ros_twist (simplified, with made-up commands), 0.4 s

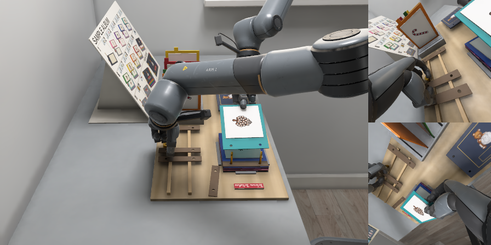R 496 -41 105, -8 96 -28, 8 -27 -96, 0, tips 17 39 123, 24 56 124, 6 54 124, -14 43 57. L 683 55 24, 0 0 -100, -29 96 0, 11, tips 17 -27 108, 26 -66 109, 6 -43 75, -13 -40 66. Base. Camera 551 816 582, 10 -84 -53, -99 -11 -1

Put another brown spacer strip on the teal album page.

right_twist: {linear: {x: -0.001, y: 0.007, z: -0.003}, angular: {x: 0.08, y: -0.07, z: 0.03}}
right_gripper: {position: 0.000}
right_thumb: {thumb_x: 0.000, thumb_y: 0.000, thumb_z: 0.000}
right_index: {index_x: 0.000, index_y: 0.000, index_z: 0.000}
right_middle: {middle_x: 0.000, middle_y: 0.000, middle_z: 0.000}
right_ring: {ring_x: 0.000, ring_y: 0.000, ring_z: 0.000}
left_twist: {linear: {x: 0.000, y: 0.000, z: -0.002}, angular: {x: 0.00, y: 0.00, z: 0.00}}
left_gripper: {position: 0.012}
left_thumb: {thumb_x: 0.000, thumb_y: 0.000, thumb_z: 0.000}
left_index: {index_x: 0.000, index_y: 0.000, index_z: 0.000}
left_middle: {middle_x: 0.000, middle_y: 0.000, middle_z: 0.000}
left_ring: {ring_x: 0.000, ring_y: 0.000, ring_z: 0.000}
cmd_vel: {linear: {x: 0.000, y: 0.000}, angular: {z: 0.000}}
